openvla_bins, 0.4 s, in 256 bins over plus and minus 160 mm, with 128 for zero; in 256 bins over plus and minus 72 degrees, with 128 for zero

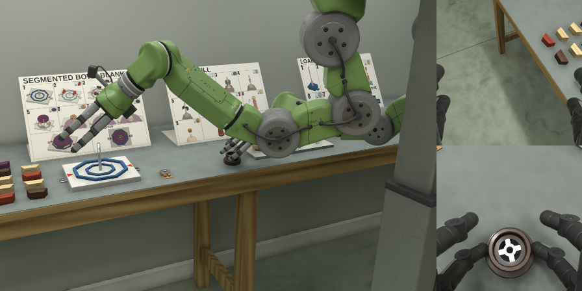R 39 19 1626, -70 59 40, 24 -33 91, 61, tips 18 -38 146, 18 39 146, -18 31 146, -18 -31 146. L -317 -33 1095, -75 61 24, 3 -34 94, 126, tips 18 74 147, 18 -74 147, -18 -74 147, -18 74 147. Base. Camera 603, 2 -94 -34

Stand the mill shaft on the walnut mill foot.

128 120 125 128 129 129 125 128 128 128 128 128 128 128 134 128 128 122 128 128 128 128 128 128 128 255 128 128 128 128 128 128 128 128 128 128 128 128 128 128 128
